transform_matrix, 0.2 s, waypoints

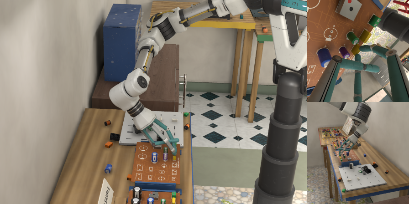R 409 -209 54, -39 52 -76, -55 53 65, 33, tips 0 46 164, 13 4 201, -9 5 199. Base. Camera 1498 844 1033, -61 -65 -45, -74 67 2
matrix: -0.737 -0.549 -0.395 0.409 -0.672 0.530 0.517 -0.209 -0.075 0.646 -0.760 0.054; gripper: 0.033; thumb: 0.000 0.046 0.164; index: 0.013 0.004 0.201; middle: -0.009 0.005 0.199
base: 0.000 0.000 0.000

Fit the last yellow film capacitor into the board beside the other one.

matrix: -0.738 -0.551 -0.388 0.409 -0.670 0.538 0.511 -0.208 -0.073 0.638 -0.767 0.059; thumb: 0.000 0.046 0.163; index: 0.002 -0.014 0.196; middle: -0.005 -0.008 0.197
